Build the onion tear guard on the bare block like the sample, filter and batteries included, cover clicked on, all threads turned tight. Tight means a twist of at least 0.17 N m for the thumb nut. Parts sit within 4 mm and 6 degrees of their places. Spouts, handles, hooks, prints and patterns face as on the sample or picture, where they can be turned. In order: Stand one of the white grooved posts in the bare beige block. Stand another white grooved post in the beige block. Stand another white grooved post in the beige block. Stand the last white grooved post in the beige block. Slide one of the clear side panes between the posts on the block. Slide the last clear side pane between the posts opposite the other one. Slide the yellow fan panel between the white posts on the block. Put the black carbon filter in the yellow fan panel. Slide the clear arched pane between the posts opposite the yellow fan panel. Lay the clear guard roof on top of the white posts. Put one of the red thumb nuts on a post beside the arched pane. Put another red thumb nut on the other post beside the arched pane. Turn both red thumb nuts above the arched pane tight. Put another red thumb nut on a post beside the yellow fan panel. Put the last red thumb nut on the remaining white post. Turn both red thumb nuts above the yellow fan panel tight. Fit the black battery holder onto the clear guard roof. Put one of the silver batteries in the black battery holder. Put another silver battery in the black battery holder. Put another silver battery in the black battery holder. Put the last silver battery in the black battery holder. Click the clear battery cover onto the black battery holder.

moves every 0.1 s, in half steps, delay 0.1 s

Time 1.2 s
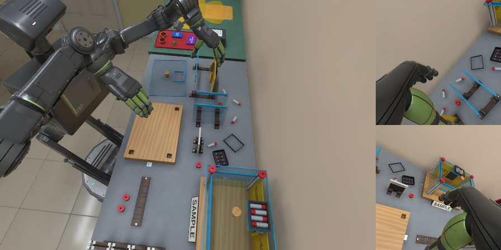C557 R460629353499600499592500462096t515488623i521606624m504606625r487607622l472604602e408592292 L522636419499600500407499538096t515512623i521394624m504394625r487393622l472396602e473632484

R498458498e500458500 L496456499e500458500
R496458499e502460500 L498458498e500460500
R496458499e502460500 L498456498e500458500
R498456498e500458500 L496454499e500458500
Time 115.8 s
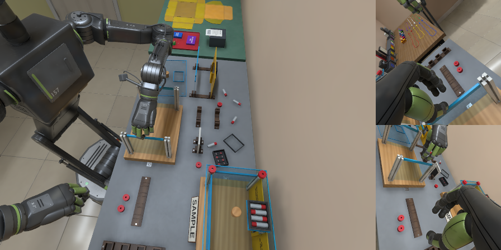C557 R426648279505600506573492568032t516523624i524571626m506570625r490540566l479539560e335619260 L462665348496600494524507597016t515469625i524438625m506437626r490460566l478460559e475631448

B501501544
B501502557
B501502564
B501502563
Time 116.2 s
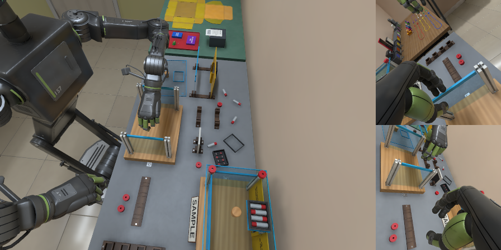C557 R436648285505600507567492574032t516523624i524571626m506570625r490540566l479539560e351619257 L466665357496600494515507599016t515469625i524438625m506437626r490460566l478460559e468631461

L496498502 B501501556
B501501544
B500501526
hold
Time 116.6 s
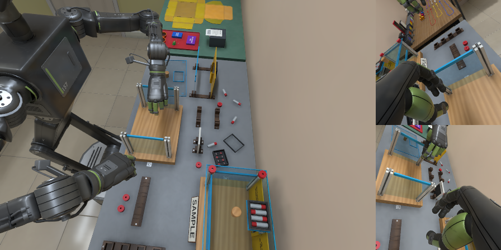C557 R456647301503600507551492586032t516523624i524571626m506570625r490540566l479539560e374619257 L471665378497600493496507600016t515469625i524438625m506437626r490460566l478460559e456631477

hold
hold
hold
hold
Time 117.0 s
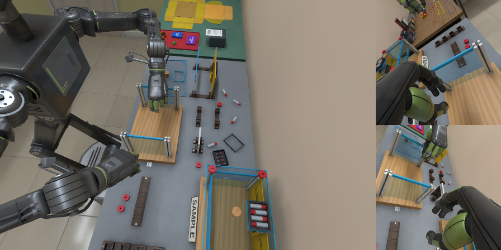C557 R457648302503600507550492586032t516523624i524571626m506570625r490540566l479539560e376619257 L471665379498600493494507600016t515469625i524438625m506437626r490460566l478460559e455631479

L513498522500492500500t500503500i500497500m500497500
L528498543500484500500t500508500i500492500m500492500
L543498563502474500500
L555500577502468502500
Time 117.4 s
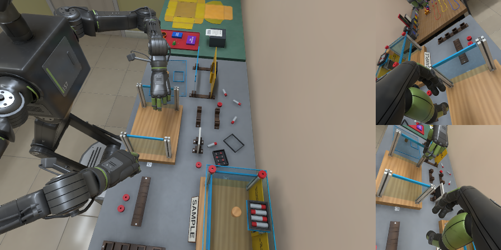C557 R457648302503600508550492586032t516523624i524571626m506570625r490540566l479539560e376619257 L474665383498600493489507599022t515472625i524435625m506434625r490460566l478460559e453631482

L560500584502466502500
L562500586502464500500
L562500586504464501500
L563500589504464503500e474488535
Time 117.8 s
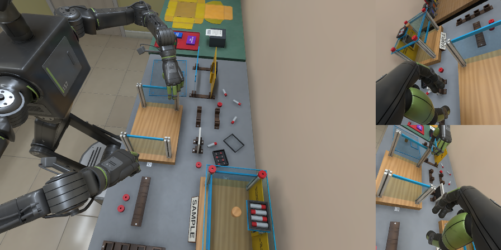C557 R457647302503600507550492586032t516523624i524571626m506570625r490540566l479539560e376619257 L487665400498600494464505593032t515476624i524430625m506430626r490460566l478460559e447630492

L562500586504464503500e477484531
L562500586502464500500
L562500586502464500500
L563498589504464501500
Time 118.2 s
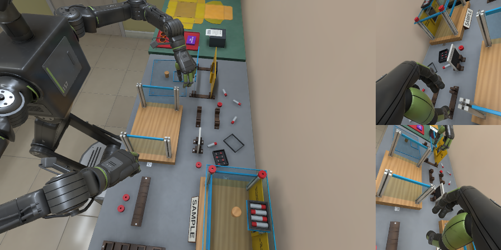C557 R457648302503600507550492586032t516523624i524571626m506570625r490540566l479539560e376619257 L501666419498600495441503581032t515476624i524430625m506429626r490460566l478460559e441628499

L564498587504464501500
L562498586502464500500
L562500584502464500500
L562500584504464501500
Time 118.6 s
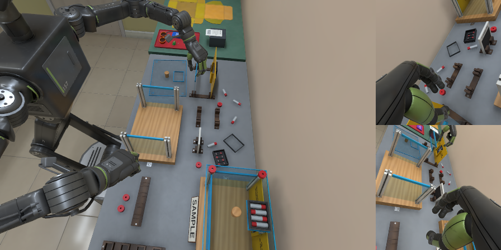C557 R457648302503600507550492586032t516523624i524571626m506570625r490540566l479539560e376619257 L514666437498600497421501562032t515476624i524430625m506429626r490460566l478460559e439627502

L562500584504464501500e509486493
L562500586504464501500
L562502586504464501500
L560508584504464501500
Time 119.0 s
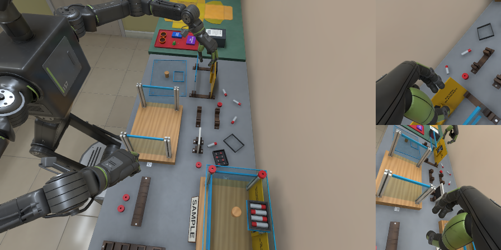C557 R457647302503600507550492586032t516523624i524571626m506570625r490540566l479539560e376619257 L528666456498600498408498539032t515476624i524430625m506429626r490460566l478460559e440625501

L555514577502466500500
L549518566502470500500
L533524546502478500500
L517522523502488498500
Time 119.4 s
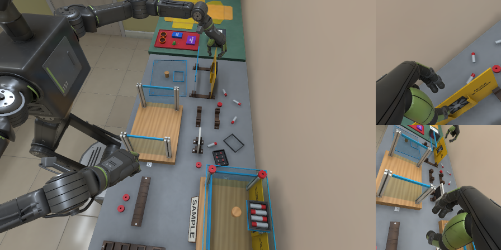C557 R457648302503600507550492586032t516523624i524571626m506570625r490540566l479539560e376619257 L540670473496600499401496514032t515476624i524430625m506429626r490460566l478460559e445625496

L505514509
hold
hold
hold
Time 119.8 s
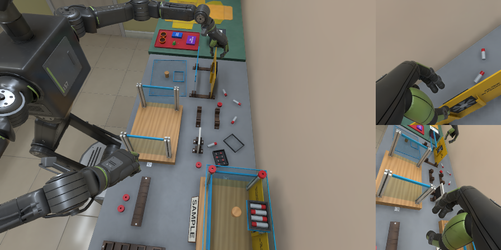C557 R457648302503600507550492586032t516523624i524571626m506570625r490540566l479539560e376619257 L543673476497600499400497509032t515476624i524430625m506429626r490460566l478460559e446626494

hold
hold
hold
L498498498
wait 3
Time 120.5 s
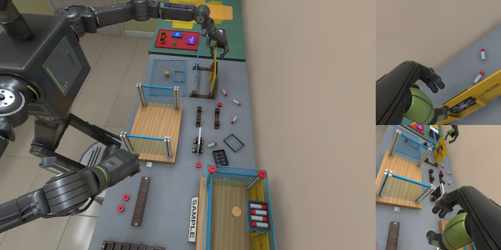C557 R457647302503600507550492586032t516523624i524571626m506570625r490540566l479539560e376619257 L543673475497600500400497509032t515476624i524430625m506429626r490460566l478460559e446626494

L498510500t500494500i500505500m500506500
L498524500500498500500
L498536500t500494500i500505500m500506500
L498540500t500495500i500505500m500506500
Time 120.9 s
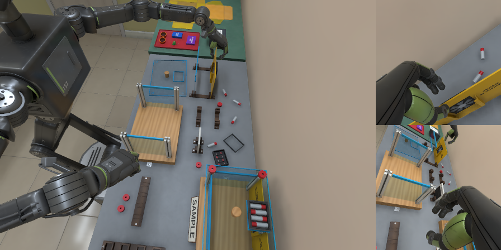C557 R457647302503600507550492586032t516523624i524571626m506570625r490540566l479539560e376619257 L543676475497600500400497509023t515472625i524434625m506434626r490460566l478460559e446627494

L498538500t500496500i500505500m500506500
L498530502t500495500i500505500m500506500
L498518500t500495500i500506500m500506500
L498508500t500495500i500506500m500506500
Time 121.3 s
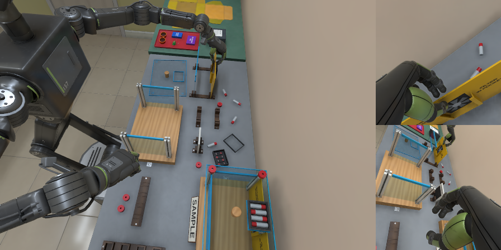C557 R457648302503600507550492586032t516523624i524571626m506570625r490540566l479539560e376619257 L543684475497600500400497508011t515467625i524440626m506441626r490460566l478460559e446631493

L498504500t500495500i500506500m500506500
Lt500499500i500506500m500505500
Lt500496499i499502499m500502499
Lt501488496i498504498m499504497r500500498l501500499
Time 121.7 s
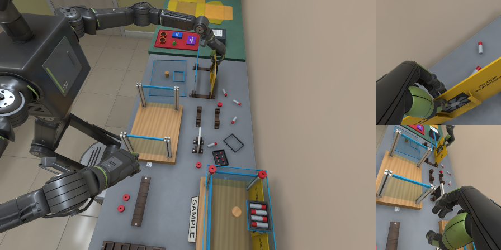C557 R457647302503600507550492586032t516523624i524571626m506570625r490540566l479539560e376619257 L543685475497600500400497508001t515463625i524447626m506447626r490460566l478460559e446632492

Lt502480492i498506496m499507495r500500497l501500497
Lt503479491i498507496m499509495r500500497
Lt503479492i498508497m499510495r500500497l501500498
Lr500500497l500500498
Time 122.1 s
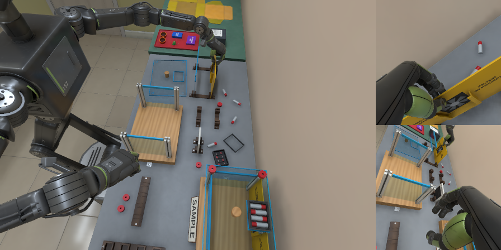C557 R457647302503600507550492586032t516523624i524571626m506570625r490540566l479539560e376619257 L543686475497600500400497508000t515461624i523448624m506448625r490460564l479460557e446632492

Lm500510495r500500497l500500498
Lr500500497l500500498
hold
Lr500499497l500499498
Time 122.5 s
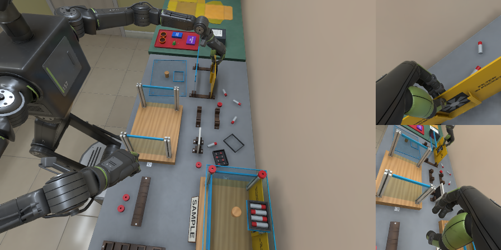C557 R457648302503600507550492586032t516523624i524571626m506570625r490540566l479539560e376619257 L543686475497600500400497508000t514461624i523448625m506448625r490460560l479460554e446632492

L498496500
L498492500
L498482500t502479491r499499499l500499499
L498464500
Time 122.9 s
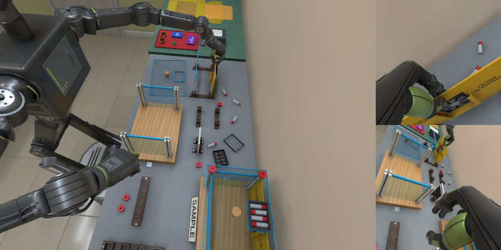C557 R457648302503600507550492586032t516523624i524571626m506570625r490540566l479539560e376619257 L543685475497600500400497508000t515461624i523448625m506448625r490459558l478459552e446632493

L496444499e503472505
L493426495r500499499e499464508
L488412488
L482406475
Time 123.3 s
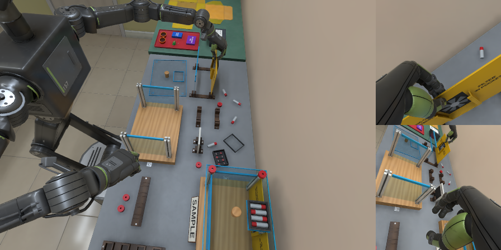C557 R458647302503600507550492586032t516523624i524571626m506570625r490540566l479539560e376619257 L543677474497600500400497508000t515461624i523448625m506448625r490458557l478458552e446627494

L475406462
L466416446
L457428435500500500500
L453444424e500478502
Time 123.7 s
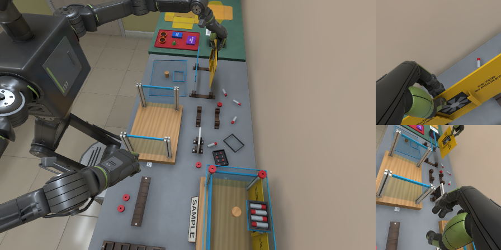C557 R457647302503600507550492586032t516523624i524571626m506570625r490540566l479539560e376619257 L538656466497600500400497508000t515460624i523448625m506448625r490458556l478458551e445620496

L448454417e503478496
L447464413500500500500e507482491
L445468411e508486489
L443472408
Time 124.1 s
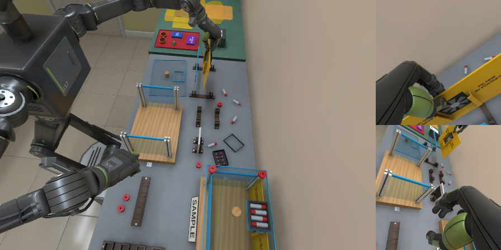C557 R457648302503600507550492586032t516523624i524571626m506570625r490540566l479539560e376619257 L528646449498600500400498508000t515460624i523448625m506448625r490458556l478458551e445615496

L443474408500502500500
L445474411
L443474410
L443474410498500500500t501480492m499511494r500499499e524478459
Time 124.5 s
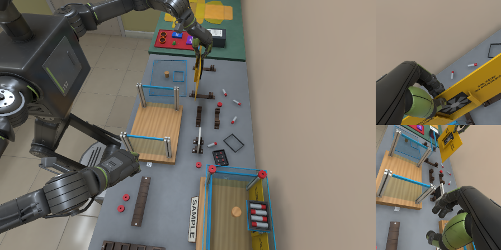C557 R457648302503600507550492586032t516523624i524571626m506570625r490540566l479539560e376619257 L516641429498600500400498509000t515460624i523448625m506448625r490458556l478458551e449613491

L443472410
L443474410
L443474410
L445478411500500500500
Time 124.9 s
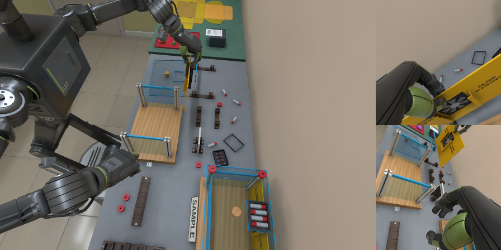C557 R457648302503600507550492586032t516523624i524571626m506570625r490540566l479539560e376619257 L504636409499600500400499509000t515461624i523448625m507448625r490457556l478458551e454608481

L446482415
L451490424e518480436
L457498435
L469504453500502498500
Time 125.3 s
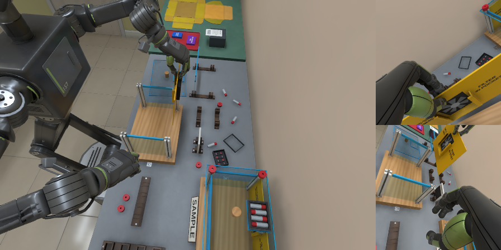C557 R457648302503600507550492586032t516523624i524571626m506570625r490540566l479539560e376619257 L493633390499600500400499508000t515461624i523448625m507448625r490457556l478458551e459604467

L478508470
L486508484498500500500
L493506493
Li499507497
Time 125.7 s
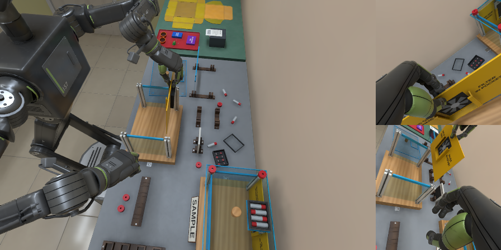C557 R457648302503600507550492586032t516523624i524571626m506570625r490540566l479539560e376619257 L489635382500600500400500509000t515461624i523448625m507448625r490457556l478458551e461604460

hold
L497496504
hold
hold
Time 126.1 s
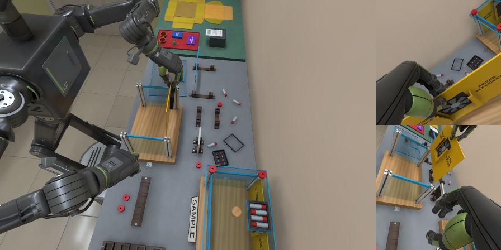C557 R457648302503600507550492586032t516523624i524571626m506570625r490540566l479539560e376619257 L488635382500600500400500509000t515460624i524447625m507448625r490457556l478458551e461604459

hold
hold
L497496506
hold
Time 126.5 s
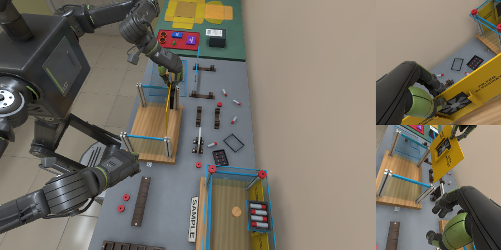C557 R457648302503600507550492586032t516523624i524571626m506570625r490540566l479539560e376619257 L488635382500600500400500509000t515460624i524447625m507448625r490457556l478458551e461604459

hold
hold
L500498502
L500500502m498512493
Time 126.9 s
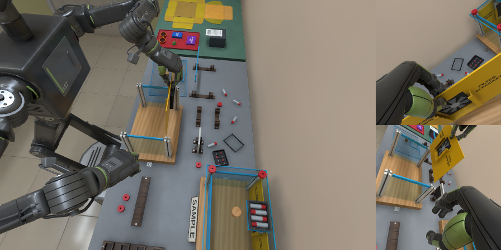C557 R457648302503600507550492586032t516523624i524571626m506570625r490540566l479539560e376619257 L488635382500600500400500509000t515460624i524447625m507448625r490457556l478458551e461604460

L502504502500502500500
L502508502500504500500
L504508503
L504506503500502500500
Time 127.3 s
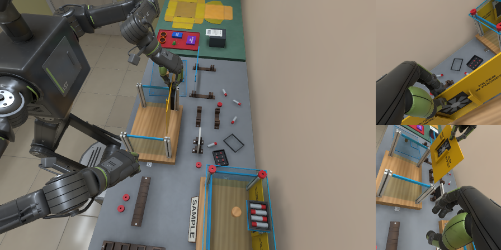C557 R457648302503600507550492586032t516523624i524571626m506570625r490540566l479539560e376619257 L489636382500600500401500510000t515461624i524447625m509448625r490457556l478458551e461605460

L502504502500502500500
L500502502i499506498m496513493
hold
hold
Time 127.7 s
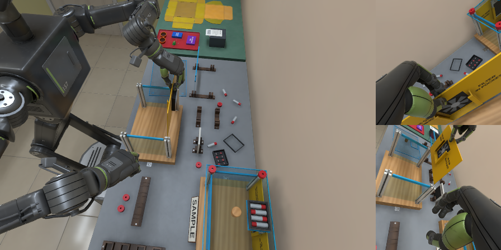C557 R457648302503600507550492586032t516523624i524571626m506570625r490540566l479539560e376619257 L490638382499600500401499512000t515461624i524447625m509449625r490457556l478458551e461606460

hold
hold
L498498502500502500500
L498502502
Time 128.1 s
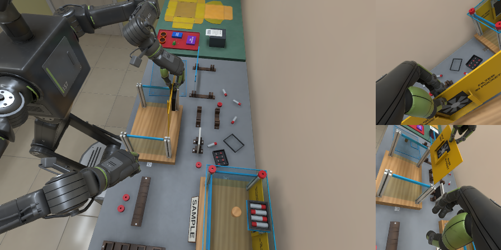C557 R457648302503600507550492586032t516523624i524571626m506570625r490540566l479539560e376619257 L490638382499600500401499512000t516461624i524447625m509449625r490457556l478458551e461606460

L497504504498502500500
L497506504
L498506502
L498504502
